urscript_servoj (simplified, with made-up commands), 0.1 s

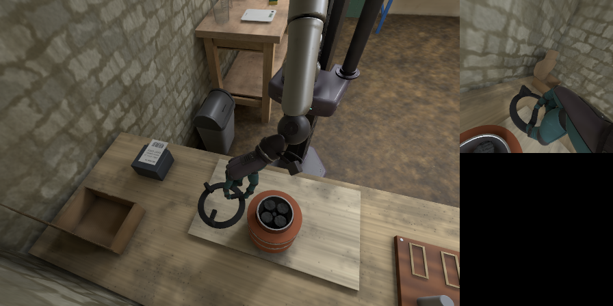R joints -13 29 7 103 97 -42 -45, 629 68 1023, 37 1 -93, 64 -73 25, 20, tips 16 22 124, 15 70 125, 7 45 63, -10 42 56, -22 41 51. Torso joints 698. Camera 832 246 1600, -44 -39 -81, -55 83 -10
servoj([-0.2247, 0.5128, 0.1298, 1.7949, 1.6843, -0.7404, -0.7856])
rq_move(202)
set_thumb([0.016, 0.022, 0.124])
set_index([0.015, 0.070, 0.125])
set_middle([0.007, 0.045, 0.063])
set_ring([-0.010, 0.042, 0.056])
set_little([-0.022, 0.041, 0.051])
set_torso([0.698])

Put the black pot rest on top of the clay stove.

servoj([-0.2990, 0.4664, 0.1794, 1.7876, 1.7607, -0.8556, -0.8141])
rq_move(243)
set_thumb([0.017, 0.043, 0.119])
set_index([0.018, 0.049, 0.119])
set_little([-0.021, 0.041, 0.051])
